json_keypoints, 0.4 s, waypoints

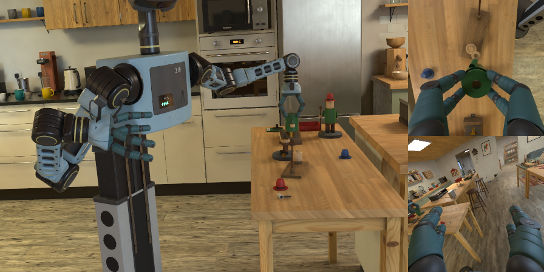R 286 -363 359, 75 64 -19, 56 -76 -33, 112, tips 19 -66 131, 19 66 131, -19 66 131, -19 -66 131. L 265 675 209, 6 -16 -98, -93 -38 1, 33, tips 19 24 130, 19 -25 130, -19 -26 131, -19 27 131. Base. Camera 952 -1235 599, -49 84 -22, 87 49 -7
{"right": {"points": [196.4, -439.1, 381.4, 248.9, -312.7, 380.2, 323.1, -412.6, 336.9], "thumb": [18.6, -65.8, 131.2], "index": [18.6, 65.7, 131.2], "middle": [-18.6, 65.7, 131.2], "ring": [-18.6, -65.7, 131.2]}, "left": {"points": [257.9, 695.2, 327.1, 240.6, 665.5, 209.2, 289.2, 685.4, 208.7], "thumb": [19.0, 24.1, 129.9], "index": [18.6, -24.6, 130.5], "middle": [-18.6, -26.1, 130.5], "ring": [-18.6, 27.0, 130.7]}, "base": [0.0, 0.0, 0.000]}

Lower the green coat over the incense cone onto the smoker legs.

{"right": {"points": [196.4, -439.0, 381.4, 249.0, -312.6, 380.3, 323.1, -412.5, 336.9]}, "left": {"points": [211.8, 747.3, 314.0, 195.5, 723.7, 196.0, 232.7, 731.0, 195.5], "thumb": [18.1, 18.0, 128.5], "index": [18.6, -12.2, 127.3], "middle": [-18.6, -11.3, 126.6], "ring": [-18.6, 11.4, 126.6]}, "base": [-0.1, 0.1, 0.000]}
